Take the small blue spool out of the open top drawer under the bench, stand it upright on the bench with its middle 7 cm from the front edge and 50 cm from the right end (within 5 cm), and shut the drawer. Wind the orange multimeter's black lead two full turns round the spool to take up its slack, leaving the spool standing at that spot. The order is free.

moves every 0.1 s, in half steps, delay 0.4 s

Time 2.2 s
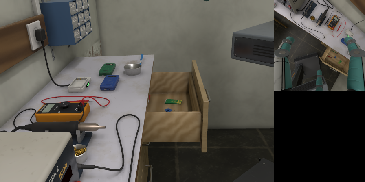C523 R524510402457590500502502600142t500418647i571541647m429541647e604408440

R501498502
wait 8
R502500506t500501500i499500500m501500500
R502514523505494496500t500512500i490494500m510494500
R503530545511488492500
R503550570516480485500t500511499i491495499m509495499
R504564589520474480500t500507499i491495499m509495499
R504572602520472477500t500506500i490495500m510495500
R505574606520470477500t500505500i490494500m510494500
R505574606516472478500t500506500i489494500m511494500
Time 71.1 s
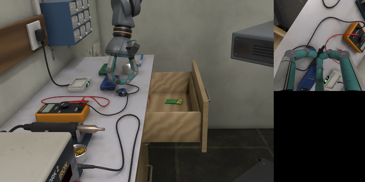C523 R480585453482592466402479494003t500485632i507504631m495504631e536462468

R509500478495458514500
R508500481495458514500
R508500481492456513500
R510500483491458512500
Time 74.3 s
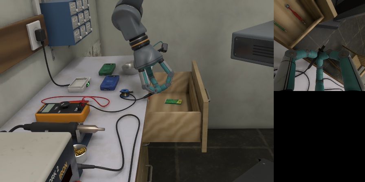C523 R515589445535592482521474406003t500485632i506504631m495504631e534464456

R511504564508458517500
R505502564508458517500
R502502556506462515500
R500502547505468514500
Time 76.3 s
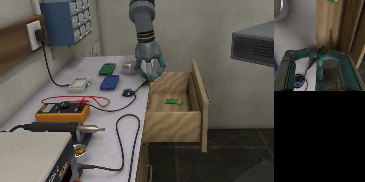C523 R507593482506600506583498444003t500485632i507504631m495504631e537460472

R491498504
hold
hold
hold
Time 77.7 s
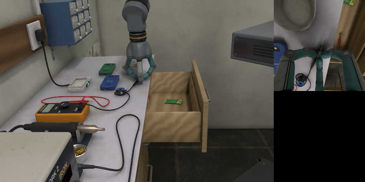C523 R499594485500600502585501448015t500482632i513508631m487508632e537463475

hold
hold
R503498500t500487501i511506500m489506500
R506498501
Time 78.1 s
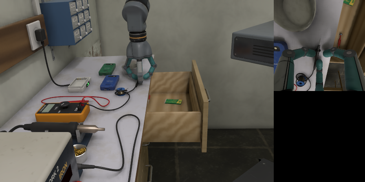C523 R499594485500600502585501448022t500481633i517510632m483510633e537463475

R507498500
R510498500
R510498500t500499499
R510498500t500500499
R510498500
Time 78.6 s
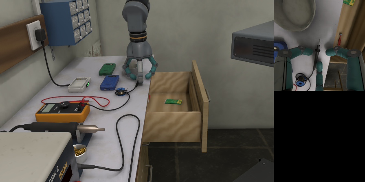C523 R500594485500600502586501448045t500469634i526515632m474515633e537462475

R510498500
hold
hold
hold
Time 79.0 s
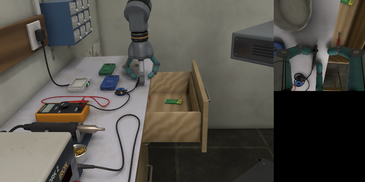C523 R501594485500600502586501448047t500468633i527516632m472516633e537462475

R504474499t500505500i495497500m505497500
R508450501t500511500i490494500m510494500
R518420504i490494500m510494500
R526412508499500498500t500505500i495498500m505497500
R523432508t500503500i496498500m504498500
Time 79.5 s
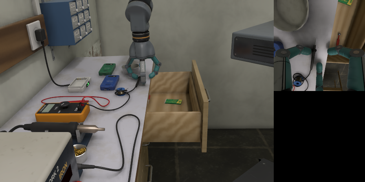C523 R502594485500600502585501448047t500468633i527516632m472516633e538461475

R514464505t500502500i498499500
hold
Rt500501499i496498498m504498498
Rt500501500i499500500m500500499
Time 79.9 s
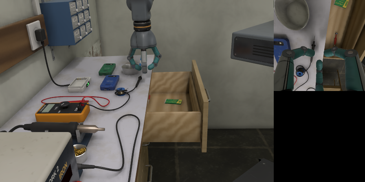C523 R505581486500600502586501448026t500478633i518511633m482511633e544450475

R502498499t500494500i506504500m494503500
R496500491500508500500t500488502i513507501m488507501
R487500480500518500500t500488501
R477502470500530500500i507504500m493504500
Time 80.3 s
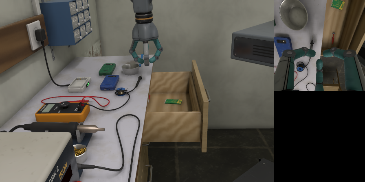C523 R506579486501600501585500448021t500480632i515509632m485509632e545449475

R471504462500538500500
R469506456498542501500t500500499
R470506453498544501500
R468504454500544503500
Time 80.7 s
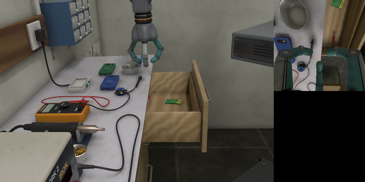C523 R504579484501600501582500443044t500469634i526515633m475515633e544450473

R468504454501544502500
R468506454498544501500
R469506456498544501500
R468506457498544501500
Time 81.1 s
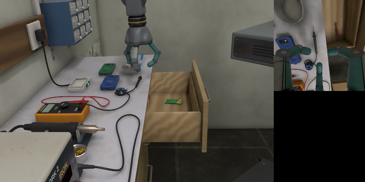C523 R499580478501600501568500426047t500468633i527516633m473516633e542452469

R469506456500544503500
R472510459500538503500
R476514465498532501500
R486518478498522501500
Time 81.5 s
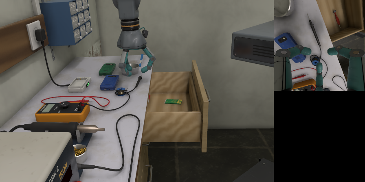C523 R493582469501600501543500410047t500468633i527516633m473516633e538456463

R494520489
R499512498
hold
hold
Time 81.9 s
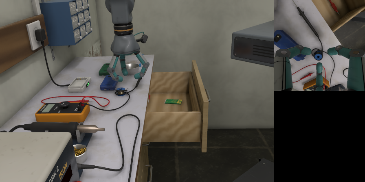C523 R488584462500600500521500402047t500468633i527516633m473516633e536460459

hold
R503506500
R503512500
R503514498
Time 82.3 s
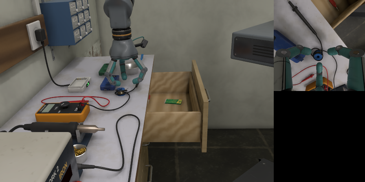C523 R487586461500600500518500402047t500468633i527516633m473516633e535461458

R502510499
hold
R502504499
R500502497
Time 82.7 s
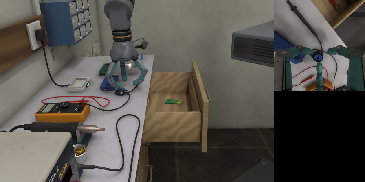C523 R487588461500600500518500402047t500468633i527516633m473516633e535462459

R499502496
R498502494
R498504494
R499506496
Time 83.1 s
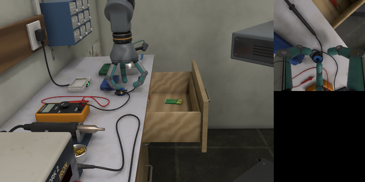C523 R487589460500600500518500402047t500468633i527516633m473516633e534463458

R499506496
R500506497
R500508497
Rm499501501
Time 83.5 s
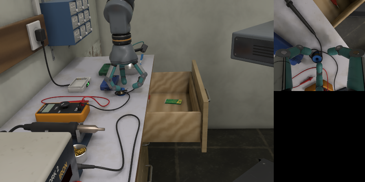C523 R487590459500600500518500402047t500468633i527516633m473516633e534464458

hold
Rm498502503
Rm497503504
hold
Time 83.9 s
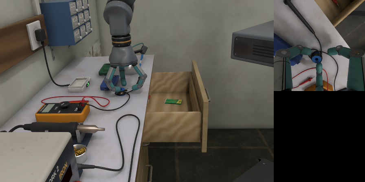C523 R486591459499600500518500402046t500468633i527516633m474514631e533465457

R504502502m496503504
R504500502m496504505
R502498503
R502496503m496504505
R504494505m496504504
R504492502m495503504
R504492502m496503503
R503488500
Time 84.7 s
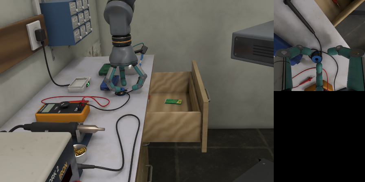C523 R486591459499600500518500402046t500468633i527516633m474515632e534464458

R501486502m499501500
R500488500m501499498
Rm503497497
hold
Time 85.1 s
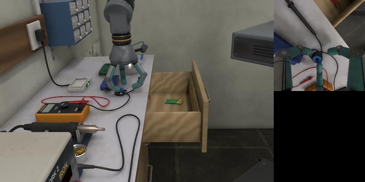C523 R487590459500600500518500402049t500469633i527516633m470518636e534463458

hold
R503480500
R504460502t500503500i496497500m504498499
R513444508
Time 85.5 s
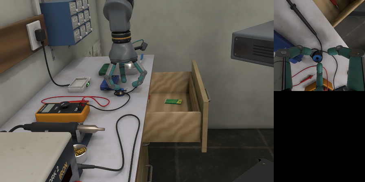C523 R487588459500600500518500402048t500469633i527516633m471517634e534463457

R526442515t500503500i496497500m505497500
R552460533502500499500i496498500m504497500
R580480550t500506500i496498500m504498500
R601498565i496498500m505497500
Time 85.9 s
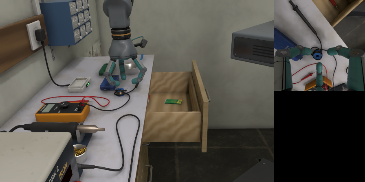C523 R487583460500600500518500402042t500471633i525514633m474515633e536459458

R609504569i496498500
R609506569500502500500t500503500i496498500m504498500
R609506569500506500500t500503500i496498500m505497500
R609506569500508500500t500503500i496498500
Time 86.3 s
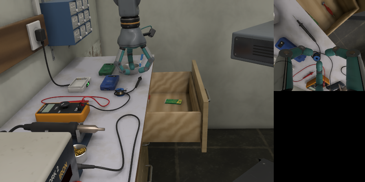C523 R496579465500600501518501402034t500474633i521512633m478512633e540452460

R609506569501510502500t500504500i496497500m504497500
R609508569501510502500t500504500i496497500m505497500
R609508566501514502500t500504500i496497500
R609514563500516500500t500504500i496498500m505498500
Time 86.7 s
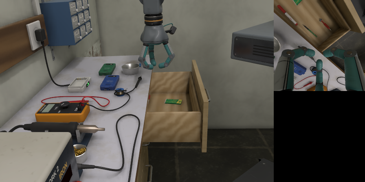C523 R515580477499600500516500401023t500479633i517510633m484509633e546446469

R607522557499518496500t500505500i495498500m505498500
R601532549497520492500t500505500i495498500m505497500
R598540541494520489500t500505500i495497500m505497500
R595548534492522486500t500505500i496497500m505497500
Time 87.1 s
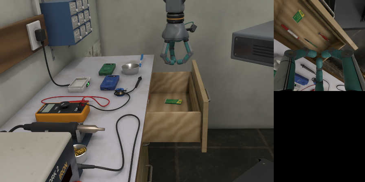C523 R536582490498600501508501400012t500484633i512506633m489506633e553442483

R593554531488524484500t500505500i496497500
R590560527488526484500t500505500i496498499
R587560523488528484500t500502498i496498497m504498497
R573550518490524487500t500503497i494497496m506497496
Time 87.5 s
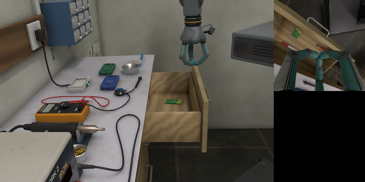C523 R552587497503600498498499400001t500489633i507504633m493504633e555445493

R557538513493520490500t500503497
R532522506496512495500m506497496
R514510502
hold
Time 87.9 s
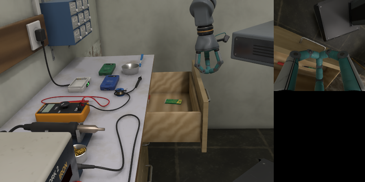C523 R568598502511599490482492402000t500492634i507503634m494503635e558456509

hold
hold
Rm505497496
R500498500i495498496
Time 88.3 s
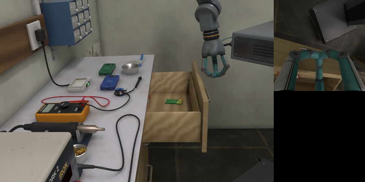C523 R574602503513598487474490404000t500492633i506503634m494503634e561462517

hold
R498498501i496498497
Rm504498496
hold
Rt500503498
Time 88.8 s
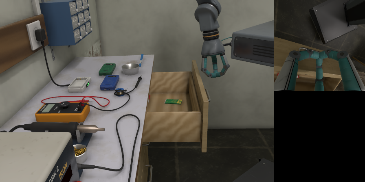C523 R574602503513598487474490404000t500492633i506503634m494503634e561462516

hold
R502500499
R504510499500492503500
R504522499502482506500i497497497
R506536498503472510500m504497497
R508544497504464512500
